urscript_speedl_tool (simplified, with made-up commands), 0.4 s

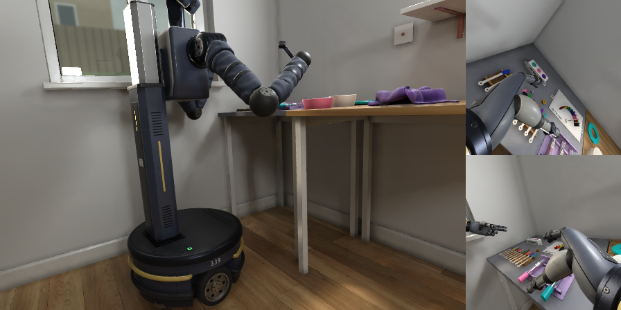R 240 -131 1300, -46 45 77, 61 -46 64, 96, tips 15 -12 123, 24 105 124, 6 106 125, -10 40 66, -22 39 60. L 100 -192 1657, 89 32 -34, -24 -31 -92, 96, tips 15 12 123, 24 -105 124, 6 -106 125, -10 -40 66, -21 -39 60. Base. Camera 807, -1 17 98, 100 6 0

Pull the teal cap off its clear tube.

right: speedl(in_tool([0.041, 0.007, 0.097, 0.62, -0.26, -0.81]), a=5)
right: rq_move(0)
right: set_thumb([0.000, 0.000, 0.000])
right: set_index([0.000, 0.000, 0.000])
right: set_middle([0.000, 0.000, 0.000])
right: set_ring([0.000, 0.000, 0.000])
right: set_little([0.000, 0.000, 0.000])
left: speedl(in_tool([0.000, 0.000, 0.000, 0.00, 0.00, 0.00]), a=5)
left: rq_move(0)
left: set_thumb([0.000, 0.000, 0.000])
left: set_index([0.000, 0.000, 0.000])
left: set_middle([0.000, 0.000, 0.000])
left: set_ring([0.000, 0.000, 0.000])
left: set_little([0.000, 0.000, 0.000])
set_base([0.000, 0.000, 0.000])
